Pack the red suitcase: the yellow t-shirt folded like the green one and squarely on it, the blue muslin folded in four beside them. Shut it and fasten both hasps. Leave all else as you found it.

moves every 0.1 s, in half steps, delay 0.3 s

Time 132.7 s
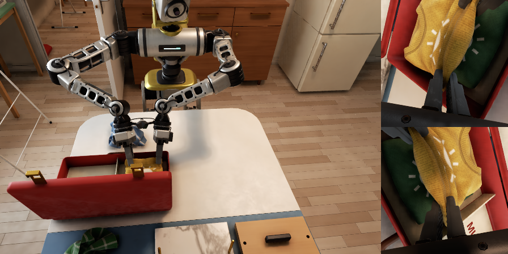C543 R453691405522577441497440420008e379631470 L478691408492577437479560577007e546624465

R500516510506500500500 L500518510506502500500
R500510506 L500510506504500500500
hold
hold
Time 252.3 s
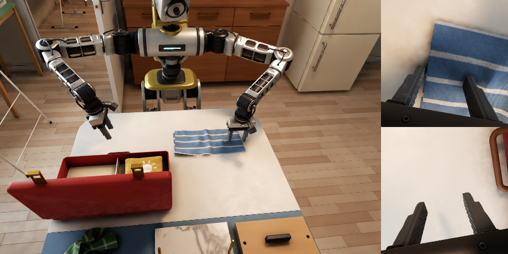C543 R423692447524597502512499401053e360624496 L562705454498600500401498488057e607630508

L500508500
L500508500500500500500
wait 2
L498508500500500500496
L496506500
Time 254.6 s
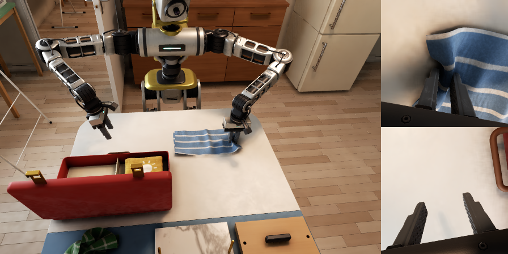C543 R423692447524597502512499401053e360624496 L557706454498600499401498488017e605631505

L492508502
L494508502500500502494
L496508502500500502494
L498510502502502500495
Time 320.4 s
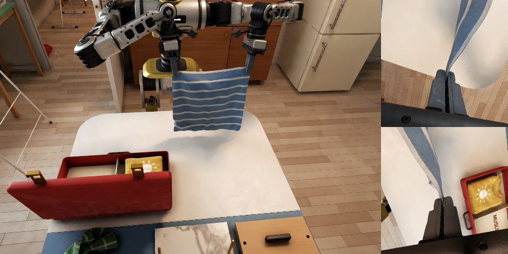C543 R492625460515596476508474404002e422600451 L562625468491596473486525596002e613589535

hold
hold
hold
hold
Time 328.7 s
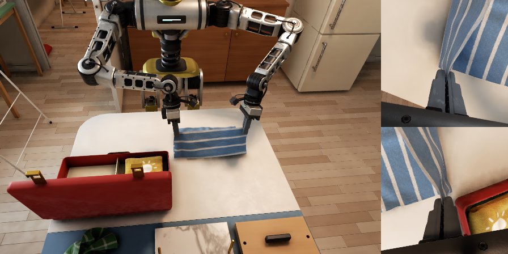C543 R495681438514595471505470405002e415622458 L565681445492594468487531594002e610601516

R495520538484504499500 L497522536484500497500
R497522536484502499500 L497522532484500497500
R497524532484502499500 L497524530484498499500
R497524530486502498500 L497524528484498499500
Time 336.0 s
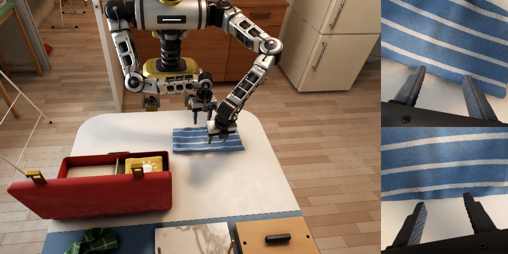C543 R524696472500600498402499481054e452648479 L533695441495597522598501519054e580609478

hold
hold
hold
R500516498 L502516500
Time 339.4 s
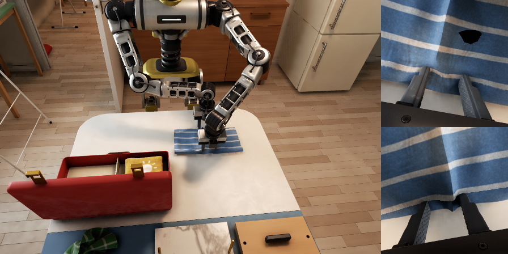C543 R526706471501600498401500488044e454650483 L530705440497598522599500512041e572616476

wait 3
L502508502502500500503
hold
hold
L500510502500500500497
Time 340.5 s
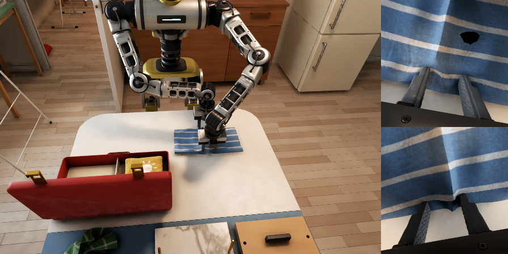C543 R526706471501600498401500489044e454650483 L530705440497598522599500512041e572616476

hold
hold
L502508502502500500503
hold
L500508502500500500497
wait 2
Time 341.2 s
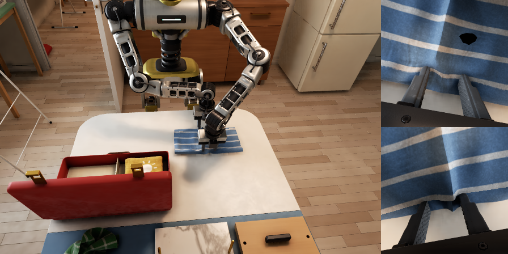C543 R526706471501600498401500489044e454650483 L530705440497597522599500512044e572616476

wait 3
L502508502502500500503
hold
hold
L502508502500500500497
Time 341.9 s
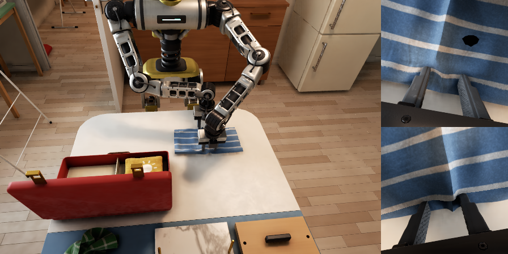C543 R526706471501600498401500489043e454650483 L530705440497598522599500512041e572616476

hold
hold
hold
hold
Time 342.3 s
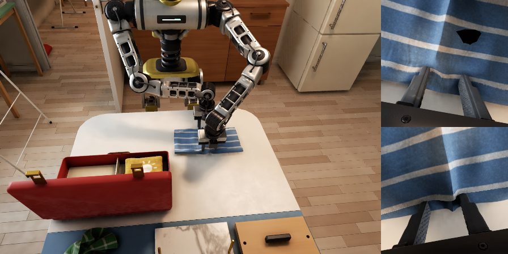C543 R526706471501600498401500489044e454650483 L530705440497598522599500512041e572616476

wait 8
R500508500
hold
R500506500
L500510502
hold
L502508502
hold
hold
R500506500500500500494 L502508502502500500496
hold
hold
hold
R498506500502500500495 L500508502500500500494
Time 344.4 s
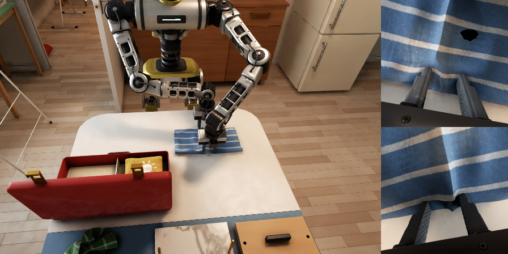C543 R526706471501600498401500488038e454650483 L530705440497597522599500512038e572616476

hold
R498508500
hold
hold
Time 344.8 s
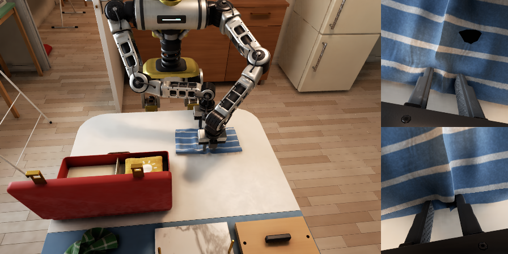C543 R526706471501600498401501488033e454650483 L530705440497598522599500512032e572616476

hold
R498506500 L500510502
hold
hold
R498508500 L500508502
hold
hold
hold
hold
R498506500
hold
hold
R498508500
hold
hold
hold
hold
R498506500
hold
hold
R498508500
hold
hold
hold
hold
R498506500
hold
hold
R498508500
hold
hold
hold
hold
R498506500
hold
hold
R498508500
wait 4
R498506500
hold
hold
R498508500
R498508500500500502494 L502508502502500500494
hold
L500510502
L500510502500500500500
R498506500502500500494 L500508502500500500494
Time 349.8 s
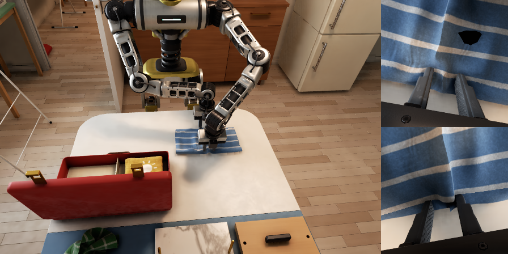C543 R526706471500600498401500488027e455650483 L530705440497597522599500512027e572616476

hold
hold
R500508500
R500508500500500500495 L502508502500500500494
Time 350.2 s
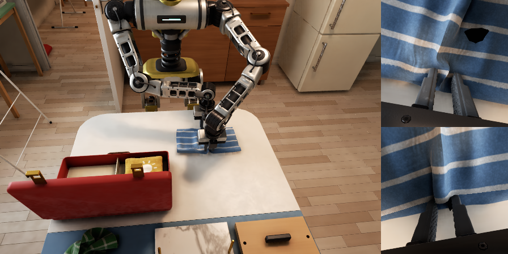C543 R526706471501600498401500488021e454650483 L530705440497597522599500512022e572616476

hold
R498506500
L500510502
R500508500502500502494 L500510502502500500494
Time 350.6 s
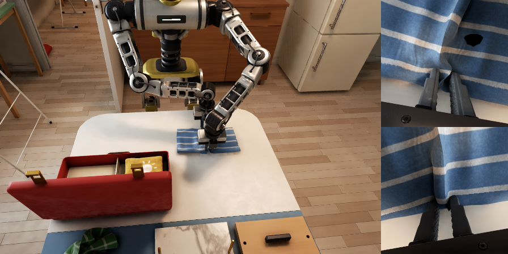C543 R526706471501600498401500488017e454650483 L530705440497598522599500512017e572616476

L502508502
hold
R500506500
R500506500500500500496 L502510502500500500496
hold
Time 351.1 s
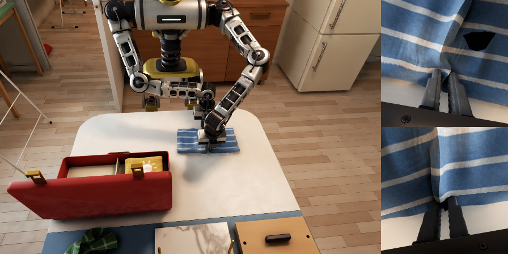C543 R526706471500600498401500488012e455650483 L530705440497597522599500512012e572616476

R500508500502500500497
L500508502
hold
R500508500500500500500
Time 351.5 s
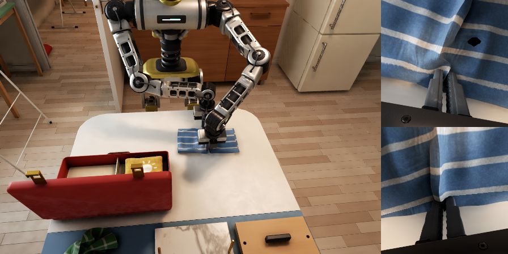C543 R526706471500600498401500488003e455650483 L530705440497598522599500512007e572616476

hold
hold
L500510502
hold
hold
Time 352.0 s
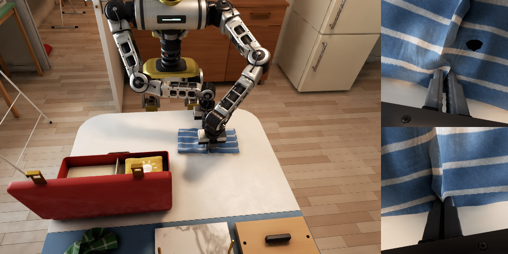C543 R526706471500600498401500488003e455650483 L530705440498598522599500512007e572616476

hold
hold
hold
R500506500 L500508502
hold
R500508500
hold
L500510502
hold
hold
hold
hold
hold
R500506500
hold
R500508500 L500508502
hold
hold
hold
L500510502
hold
hold
hold
hold
hold
hold
R500506500 L500508502
hold
R500508500
hold
L500510502
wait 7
R500506500 L500508502
hold
R500508500
hold
L500510502
hold
hold
hold
hold
hold
hold
R500500500502500500500 L500502502502500502497
R500492500 L502494502
R500482500 L500484500
R500474502 L498474500
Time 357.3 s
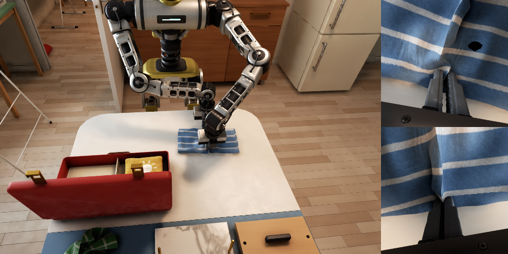C543 R526706471500600498401500488003e455650483 L530705440498598522599500512007e572616476

R500470500 L500470500
R500466500 L502466500
R500464500 L500462500
R500464500 L500462500
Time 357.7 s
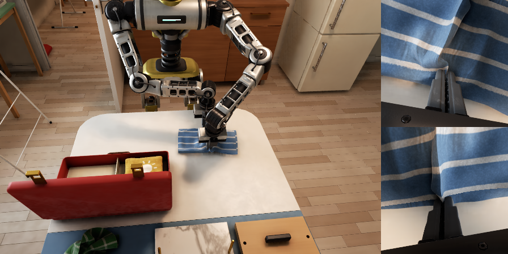C543 R526701472500600498401500488003e454649482 L530701441497597523599500512002e574614476

R500464500 L500464498
R500464500 L500466498
R500466500e503482480 L500468500
R500470500e501474474 L500470500e504478498
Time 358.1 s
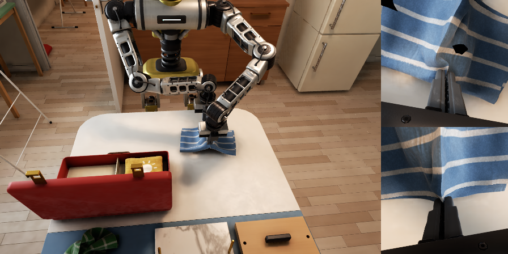C543 R526692471500600498401500488003e455648480 L530692441497597523599501512002e577610476

R500476500e501476476 L500474500
R500480500502500500500e501484484 L500478500
R500488500e500492492 L500488502502502500500
hold
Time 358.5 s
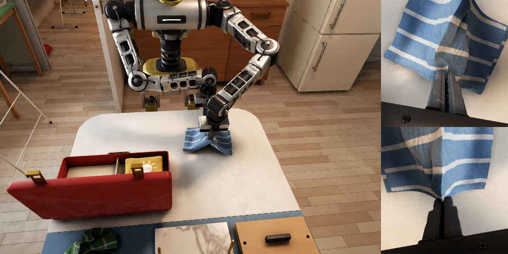C543 R526686471500600498401500488003e455643476 L530685440497597523599501512002e578605476

L500502500500500500500
hold
hold
hold
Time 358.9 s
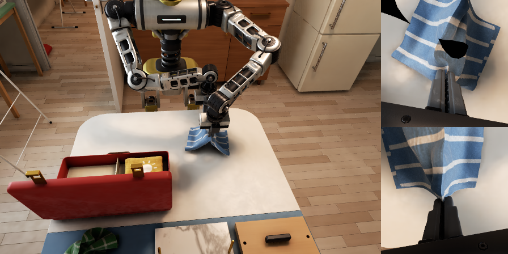C543 R526684471500600499401500488003e455642475 L530684441497597523599500512002e578605476

R498480498498498500500e498486486 L498480498498498500500
R496460496e499470472 L498460496498496500500
R494452494498496500500e497460466 L498452494498496500500
R494452494500494500500e497460468 L500452494500496500500
R492454494500494500500e497458470 L500454494500494500500
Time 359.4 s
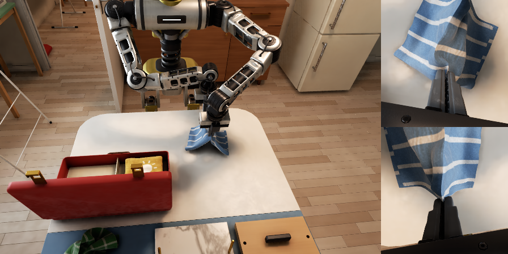C543 R526680471500600498401500487003e455639472 L530679440496597522599501513002e579602477

R492458494500494500500e495456470 L498456496500492500500
R490464494500492500500e491458472 L498462494500492500500
R488468494502490502500e489458474 L498468494500490500500
R484472491502488502500e487458476 L498472494500488500500
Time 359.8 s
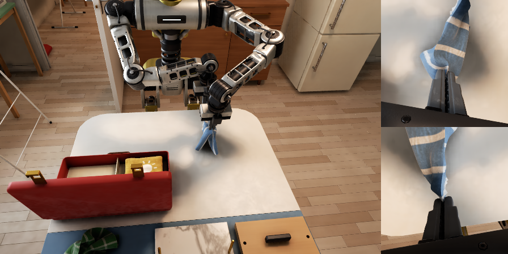C543 R524670470501600498401500483003e454630465 L529669439496598521598501518002e581598477

R482472489500486502500e483458475 L498474494500486500500
R480474489500482502500e483456477 L498476494500482502500
R478476489500480502500e481458479 L498476496500480502500
R476476487500478502500e479468483 L500476496500478504500
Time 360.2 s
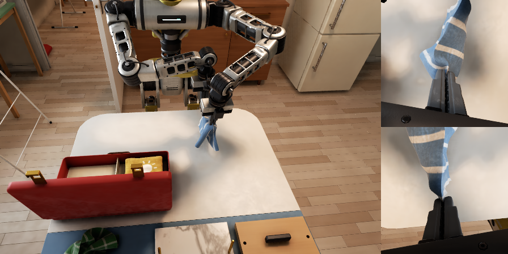C543 R520662467500600498404499472002e451621459 L529662438493598521596501528002e581595477

R474478487498476504500e478476487 L498478496500476504500
R472478485498474504500e478470487 L498480498498474504500
R470480485498472504500e474460485 L498480500498472504500
R471482483498470504500e474464487 L496482500498470504500
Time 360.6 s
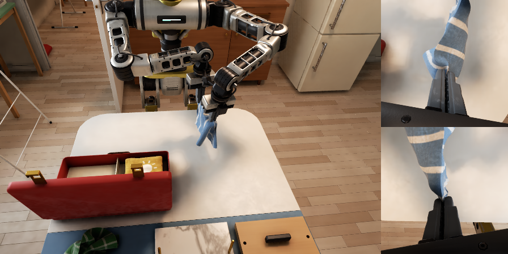C543 R515657465498600497410497456002e446613455 L529657437487597519590504544002e583593479

R471484481498470504497 L496482500498470504500
R471484481498472504500 L496484500498470504500
R473484481498472504500 L494486502496472502500
R473486483498472504505 L494488502496474502500
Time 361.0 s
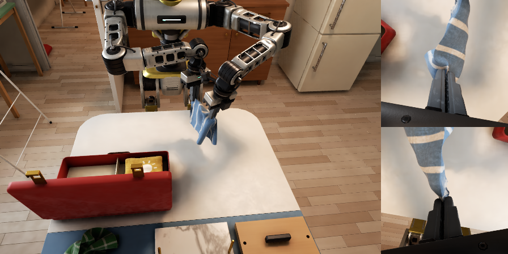C543 R509654461497600495421494439002e440606453 L528653437481597514579507561002e587591482

R475488483496474504500 L494486502498474504500
R475488481496474504500 L494486502498474504500
R477488479496474504500 L494488504496474502500
R477488481498474502500 L494488504496474502500e510488510
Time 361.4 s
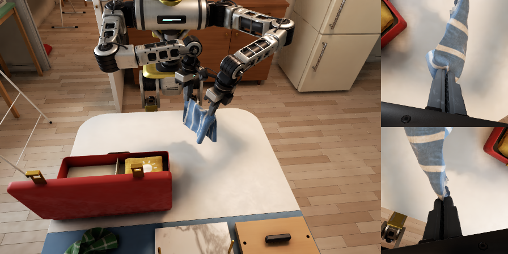C543 R503651458495600491435491424002e435604452 L527650437477597507565510576002e590590484

R477488481496474502500 L492488506496474502500e512486512
R479488481496474502500 L490490506496474502500e506488508
R479490481496476502500 L492490506496474502500
R479490481496476502500 L492490506498476502500
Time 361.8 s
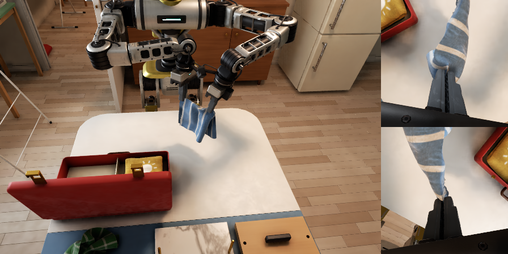C543 R497648453496599487454487412002e429601451 L525647438474597498546514588002e592588487

R481490479496476502500 L490490506496476502500
R483492481496476502500 L488492506496476502500
R483492481496476502500 L490492506496476502500
R483492481496478502500 L490492506496478500500
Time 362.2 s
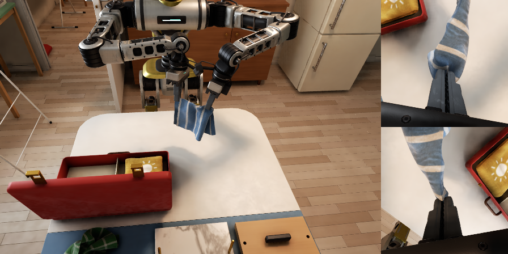C543 R494646449497599484469484406002e424599451 L523645439474596491531517594002e593586489

R485492483496478500500 L490494506496478500500
R485494483496478500500 L488494508496478500500
R487496484496478502500 L488496508496480500500
R487496484496480502500 L488496506496480500500
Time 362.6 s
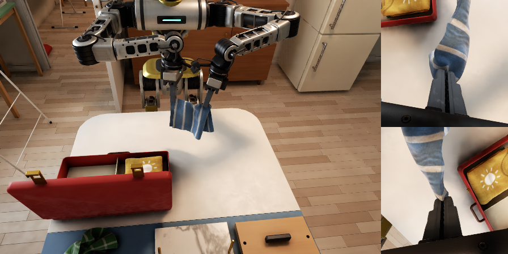C543 R489644445500598480488480403002e419598452 L520644441476596483511520597002e594585489

R488496486496482500500 L488496506496480500500
R488496486496482500500 L488496506496482500500
R488498488496482500500 L490498506498482500500e492488494
R490498488496484500500 L490498506498484500500e492488494
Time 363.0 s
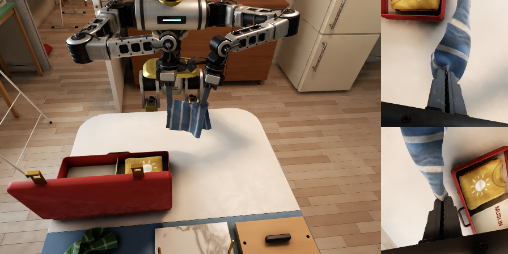C543 R487643442502597478501478402002e414597452 L518643442478595477498523597002e593583489

R490500488496484500500 L490498504496484500500e492490494
R492500488498486500500 L490500506496486500500
R494500490498488500500 L490500504498488500500
R496500494498492500500 L494500502498492500500
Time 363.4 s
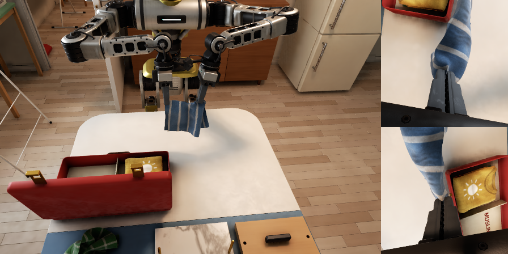C543 R485643439505597475514475404002e410597453 L516642443482594473486525596002e591581487

hold
hold
hold
hold
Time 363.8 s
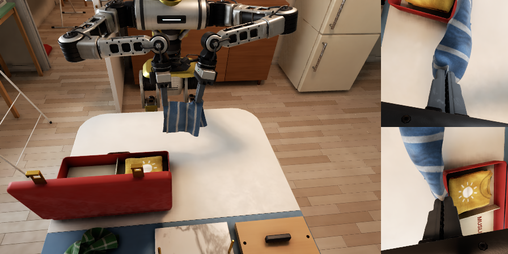C543 R484643437507596475520474406002e408597454 L514642444483594470480527594002e590580486

hold
hold
hold
hold
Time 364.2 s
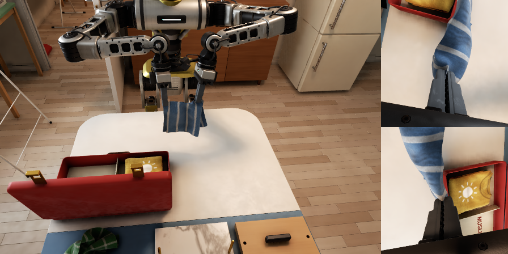C543 R484643437507596475520474406002e408597454 L514642444483594470480527594002e590580486

hold
hold
hold
hold
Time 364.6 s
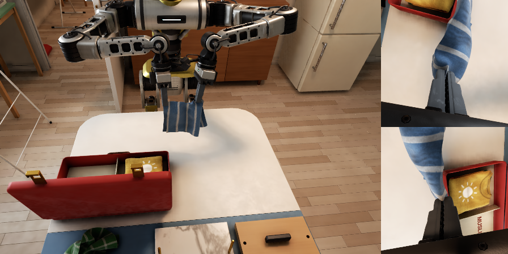C543 R484643437507596475520474406002e409597454 L514642444483594470480527594002e590581486

B495500507
B487500518
R500498504 B478499531
L502498506 B470499542
R502498502 L502498504 B462498553
L502498502500498500500 B456498561
